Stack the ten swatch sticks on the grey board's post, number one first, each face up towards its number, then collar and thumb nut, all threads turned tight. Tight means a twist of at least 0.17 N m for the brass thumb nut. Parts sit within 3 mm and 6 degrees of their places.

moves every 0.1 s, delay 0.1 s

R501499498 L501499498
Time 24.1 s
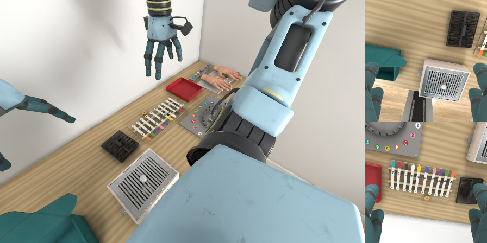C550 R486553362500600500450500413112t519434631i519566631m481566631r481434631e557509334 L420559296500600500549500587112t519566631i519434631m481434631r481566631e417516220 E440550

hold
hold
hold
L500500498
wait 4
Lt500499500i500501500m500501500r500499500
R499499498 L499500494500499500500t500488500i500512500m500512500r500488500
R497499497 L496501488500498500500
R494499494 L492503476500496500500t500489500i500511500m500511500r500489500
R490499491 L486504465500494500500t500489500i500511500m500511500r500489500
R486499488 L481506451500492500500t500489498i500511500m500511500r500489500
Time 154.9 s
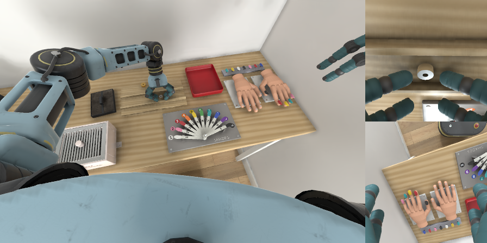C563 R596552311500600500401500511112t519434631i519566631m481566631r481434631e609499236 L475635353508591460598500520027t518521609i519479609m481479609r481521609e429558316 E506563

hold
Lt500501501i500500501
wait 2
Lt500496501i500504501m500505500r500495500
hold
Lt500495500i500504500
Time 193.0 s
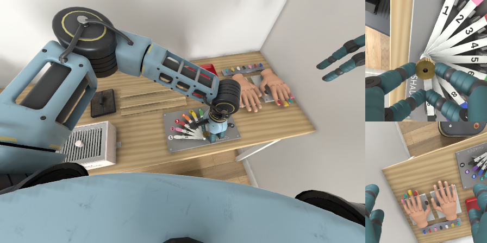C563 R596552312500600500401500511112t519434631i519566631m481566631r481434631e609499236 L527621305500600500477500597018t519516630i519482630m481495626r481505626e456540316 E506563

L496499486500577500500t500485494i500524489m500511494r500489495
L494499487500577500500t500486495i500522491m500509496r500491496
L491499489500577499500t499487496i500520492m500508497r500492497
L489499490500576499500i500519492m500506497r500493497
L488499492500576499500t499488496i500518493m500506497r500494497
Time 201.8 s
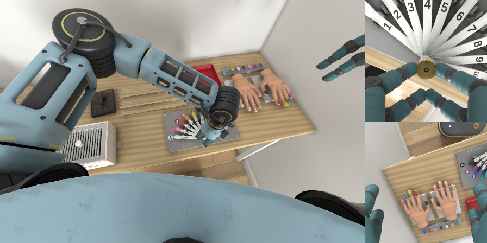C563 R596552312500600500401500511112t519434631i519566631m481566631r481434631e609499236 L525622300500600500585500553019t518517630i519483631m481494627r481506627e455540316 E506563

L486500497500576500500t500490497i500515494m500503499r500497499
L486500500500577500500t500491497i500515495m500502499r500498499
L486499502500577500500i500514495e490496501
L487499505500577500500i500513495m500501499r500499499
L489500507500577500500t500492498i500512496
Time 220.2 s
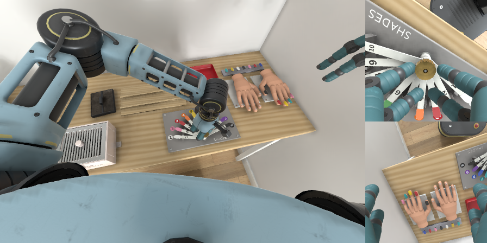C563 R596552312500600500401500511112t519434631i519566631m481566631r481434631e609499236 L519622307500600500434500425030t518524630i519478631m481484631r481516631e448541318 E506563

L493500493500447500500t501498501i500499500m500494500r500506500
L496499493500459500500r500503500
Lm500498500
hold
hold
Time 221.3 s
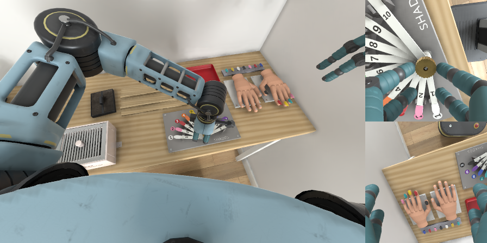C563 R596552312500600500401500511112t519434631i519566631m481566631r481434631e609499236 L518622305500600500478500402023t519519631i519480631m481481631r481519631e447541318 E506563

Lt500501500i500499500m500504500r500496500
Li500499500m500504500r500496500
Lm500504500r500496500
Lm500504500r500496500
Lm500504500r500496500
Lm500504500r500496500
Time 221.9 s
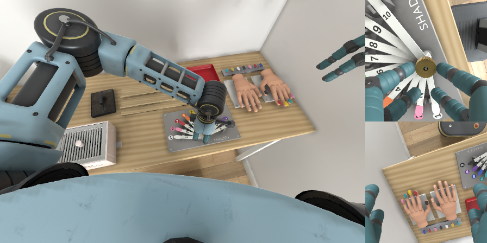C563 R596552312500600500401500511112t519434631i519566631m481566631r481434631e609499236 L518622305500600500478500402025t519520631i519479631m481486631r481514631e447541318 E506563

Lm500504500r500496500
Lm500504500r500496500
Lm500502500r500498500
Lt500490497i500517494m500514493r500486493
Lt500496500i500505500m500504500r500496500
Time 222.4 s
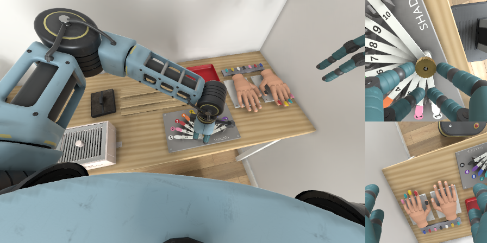C563 R596552312500600500401500511112t519434631i519566631m481566631r481434631e609499236 L518622305500600500478500402025t519520631i519479631m481491631r481509631e447541318 E506563

Lt500501500i500501500
Lt500490497i500517494m500515493r500485493
Lt500479490i500533482m500529479r500471479
Lt500473486i500541474m500536470r500464470
Li500539474
Lt500474486i500540474m500536471r500464471
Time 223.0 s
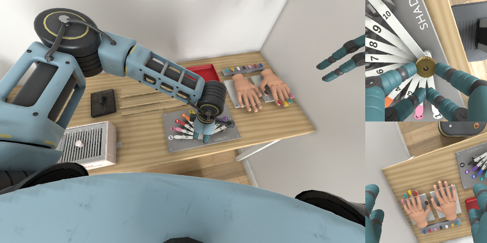C563 R596552312500600500401500511112t519434631i519566631m481566631r481434631e609499236 L518622305500600500478500402018t519516630i519482631m481495630r481505630e447541318 E506563

L500499500500505500500
L500499500500510500500t500475487
L501499501500514500500
L501499501500515499500
hold
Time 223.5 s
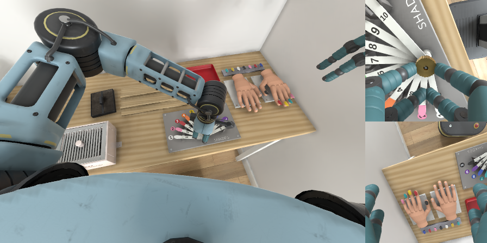C563 R596552312500600500401500511112t519434631i519566631m481566631r481434631e609499236 L518622305500600500469500405018t519516629i519483630m481495630r481505630e448541318 E506563

hold
L499499499500503500500
hold
hold
L499499499
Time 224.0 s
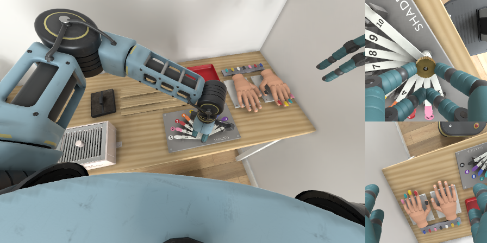C563 R596552312500600500401500511112t519434631i519566631m481566631r481434631e609499236 L518622306500600500462500407017t519516629i519483630m481495630r481505630e448541318 E506563

hold
L499499500500505500500
L500499500500510500500e500498500
L500499501500514500500
L500499501500515500500
L500499501500512500500
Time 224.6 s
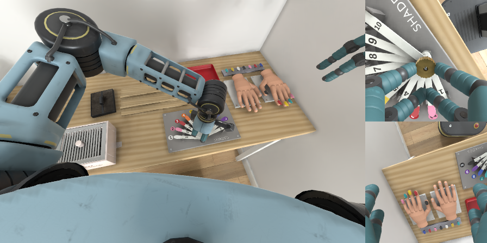C563 R596552312500600500401500511112t519434631i519566631m481566631r481434631e609499236 L519622306500600500455500411017t519516629i519483630m481495630r481505630e448541318 E506563

hold
hold
hold
hold
L499499500500505499500
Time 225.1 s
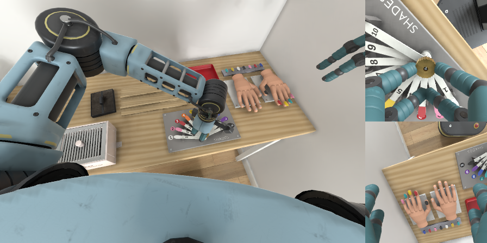C563 R596552312500600500401500511112t519434631i519566631m481566631r481434631e609499236 L519622306500600500447500415017t520516629i519483630m481495630r481505630e448541318 E506563

L500499500500510499500
L500499501499514500500
L501499501499516500500
hold
L500499500500508500500
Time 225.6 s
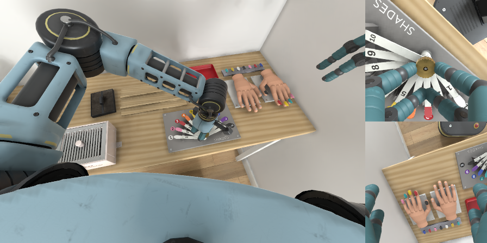C563 R596552312500600500401500511112t519434631i519566631m481566631r481434631e609499236 L519622307500600500436500423018t520516630i519483630m481495630r481505630e448541318 E506563

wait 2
Li501540474
Li501540473
Lt499480491i501532482m500529480r500471480
Lt500493498i500512496m500511495r500489495
Lt500501500i500499500m500499500r500501500
Lt500503500i500497500m500497500r500503500
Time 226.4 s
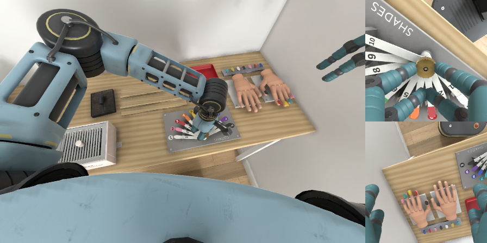C563 R596552312500600500401500511112t519434631i519566631m481566631r481434631e609499236 L519622307500600500433500426019t520517630i519482631m481495630r481505630e448541318 E506563

Lt499505500i500495500m500495500r500505500
Lt499518500i500483499m500476500r500524500
Lt499529501i500472500m500466501r500534501
Lt499521501i500480500m500469500r500531500
Lt499510500i500489500
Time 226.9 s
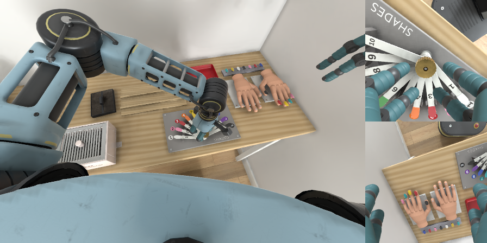C563 R596552312500600500401500511112t519434631i519566631m481566631r481434631e609499236 L519622307500600500432500426049t519533631i519468631m481477632r481523632e448541318 E506563

hold
L499500499
Lm500498500r500502500
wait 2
L499498499
L499494499
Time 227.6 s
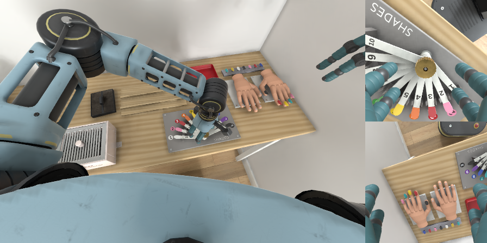C563 R596552312500600500401500511112t519434631i519566631m481566631r481434631e609499236 L519622307500600500432500426070t519543631i519457631m481457631r481543631e448541318 E506563

L499488499
L498477499500499500500
L497465500500497500500
L492452504500491500500
L485442509500483500500e477471496
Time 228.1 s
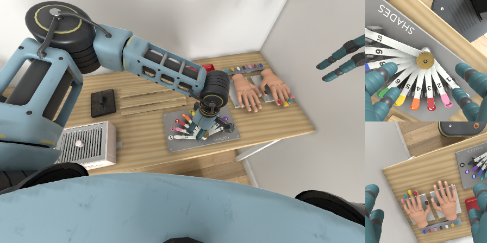C563 R596552312500600500401500511112t519434631i519566631m481566631r481434631e609499236 L519614307500600500434500425070t519543631i519457631m481457631r481543631e447538317 E506563

L475440516500470500500e467469494
L465444522500459500500e460469491
L456454528500447500500
L451465532500441500500
L452478531500442501500
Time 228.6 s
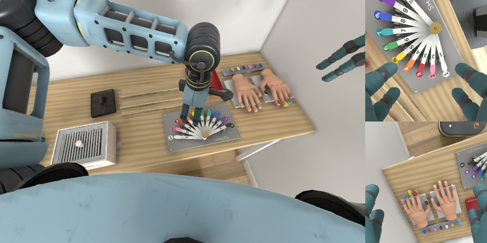C563 R596552312500600500401500511112t519434631i519566631m481566631r481434631e609499236 L506592316501600500483500401070t519543631i519457631m481457631r481543631e430526314 E506563

L458489527500449501500
L468496520500461501500
L478498514500473501500
L487499507500484501500
L493499503
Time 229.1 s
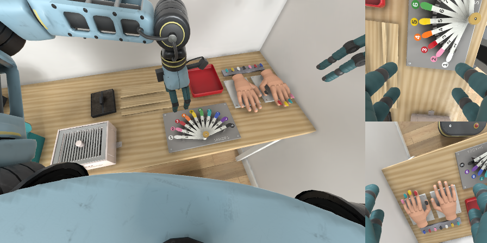C563 R596552312500600500401500511112t519434631i519566631m481566631r481434631e609499236 L495589324500600500533500406070t519543631i519457631m481457631r481543631e420524311 E506563

hold
hold
hold
hold
hold
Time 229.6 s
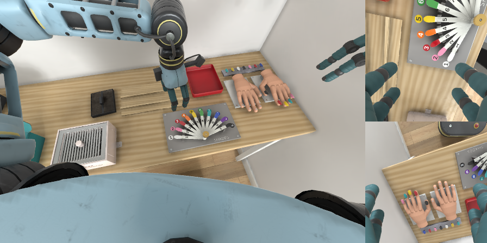C563 R596552312500600500401500511112t519434631i519566631m481566631r481434631e609499236 L494589325500600500537500407070t519543631i519457631m481457631r481543631e419524311 E506563

hold
hold
L499500499
hold
hold
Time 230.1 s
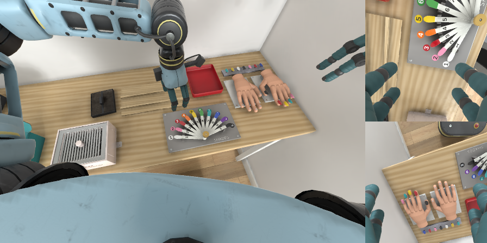C563 R596552312500600500401500511112t519434631i519566631m481566631r481434631e609499236 L494589325499600500537500407070t519543631i519457631m481457631r481543631e419524311 E506563

done
